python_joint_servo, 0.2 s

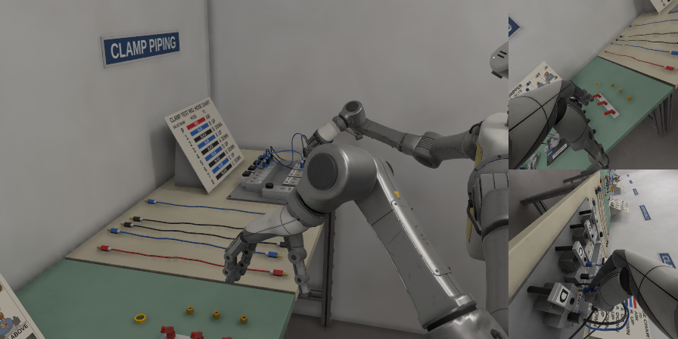R joints 36 57 -1 51 -79 74 56, 730 -533 940, 71 -2 -70, 8 100 4, 0, tips 17 39 134, 17 61 136, 7 48 68, -11 47 60. L joints -12 70 48 135 81 -97 27, 403 528 1052, 0 0 -100, -100 0 0, 104, tips 9 10 133, 25 -112 135, 7 -113 135, -11 -113 131. Torso joints 650. Base. Camera 120 1146 1469, 43 -85 -32, -89 -45 -1
right.servo_j([0.625, 0.998, -0.020, 0.895, -1.385, 1.300, 0.970])
right.gripper.move(0.000)
right.move_thumb(0.017, 0.039, 0.134)
right.move_index(0.017, 0.061, 0.136)
right.move_middle(0.007, 0.048, 0.068)
right.move_ring(-0.011, 0.047, 0.060)
left.servo_j([-0.206, 1.219, 0.833, 2.355, 1.415, -1.685, 0.469])
left.gripper.move(0.104)
left.move_thumb(0.009, 0.010, 0.133)
left.move_index(0.025, -0.112, 0.135)
left.move_middle(0.007, -0.113, 0.135)
left.move_ring(-0.011, -0.113, 0.131)
torso.move(0.650)
base.move(0.000, 0.000, 0.000)

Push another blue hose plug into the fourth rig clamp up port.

right.servo_j([0.627, 0.993, -0.022, 0.881, -1.386, 1.295, 0.959])
right.move_thumb(0.022, 0.076, 0.116)
right.move_index(0.025, 0.024, 0.115)
right.move_ring(-0.011, 0.046, 0.061)
